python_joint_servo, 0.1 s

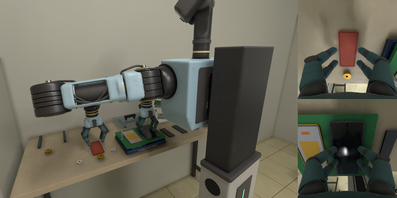R joints 74 9 -93 104 -106 89 13, 332 57 857, 0 0 -100, -13 -99 0, 47, tips 18 -32 131, 19 32 131, -19 32 131, -19 -32 131. L joints 77 73 -94 113 -100 76 -55, 416 320 845, 0 0 -100, -10 -99 0, 49, tips 19 33 131, 19 -33 131, -19 -33 131, -19 32 131. Torso joints 682. Base. Camera -348 529 1267, 78 -56 -27, -59 -81 -1
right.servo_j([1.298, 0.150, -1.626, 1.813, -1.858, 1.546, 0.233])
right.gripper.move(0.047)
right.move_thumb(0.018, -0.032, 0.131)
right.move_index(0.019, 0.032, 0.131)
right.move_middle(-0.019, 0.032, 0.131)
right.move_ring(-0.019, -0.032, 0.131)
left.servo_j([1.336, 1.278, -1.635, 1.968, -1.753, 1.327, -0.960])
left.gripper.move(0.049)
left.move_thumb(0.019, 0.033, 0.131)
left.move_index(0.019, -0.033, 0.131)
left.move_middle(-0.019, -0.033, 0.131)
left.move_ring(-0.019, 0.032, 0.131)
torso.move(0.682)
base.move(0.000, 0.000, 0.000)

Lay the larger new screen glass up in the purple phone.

right.servo_j([1.298, 0.146, -1.628, 1.811, -1.862, 1.545, 0.238])
right.gripper.move(0.033)
right.move_thumb(0.019, -0.024, 0.130)
right.move_index(0.019, 0.021, 0.129)
right.move_middle(-0.019, 0.021, 0.129)
right.move_ring(-0.019, -0.020, 0.129)
left.servo_j([1.336, 1.278, -1.635, 1.969, -1.753, 1.328, -0.960])
left.gripper.move(0.050)
left.move_thumb(0.019, 0.032, 0.131)
left.move_ring(-0.019, 0.033, 0.131)
base.move(0.000, 0.000, 0.001)
